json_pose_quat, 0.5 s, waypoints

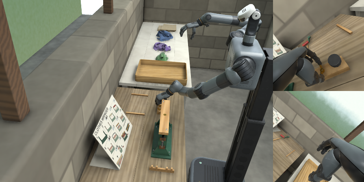R 426 -499 507, 27 6 -96, 94 21 28, 74, tips 17 1 124, 28 92 125, 6 92 125, -17 91 121. L 557 -109 51, 2 0 -100, -97 -24 -2, 16, tips 16 -24 123, 26 -69 125, 6 -43 68, -13 -41 60. Base. Camera 396 1559 1225, 18 -83 -53, -97 -22 2
{"right": {"position": [0.426, -0.499, 0.507], "rotation": [0.087, 0.620, 0.772, 0.111], "gripper": 0.074, "thumb": [0.017, 0.001, 0.124], "index": [0.028, 0.092, 0.125], "middle": [0.006, 0.092, 0.125], "ring": [-0.017, 0.091, 0.121]}, "left": {"position": [0.557, -0.109, 0.051], "rotation": [0.006, -0.789, 0.615, -0.010], "gripper": 0.016, "thumb": [0.016, -0.024, 0.123], "index": [0.026, -0.069, 0.125], "middle": [0.006, -0.043, 0.068], "ring": [-0.013, -0.041, 0.060]}, "base": [0.000, 0.000, 0.000]}

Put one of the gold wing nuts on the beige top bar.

{"right": {"position": [0.426, -0.500, 0.507], "index": [0.027, 0.091, 0.125], "middle": [0.006, 0.092, 0.124], "ring": [-0.016, 0.091, 0.121]}, "left": {"position": [0.557, -0.110, 0.064], "gripper": 0.001, "thumb": [0.017, -0.029, 0.122], "index": [0.025, -0.064, 0.124], "ring": [-0.013, -0.042, 0.060]}}
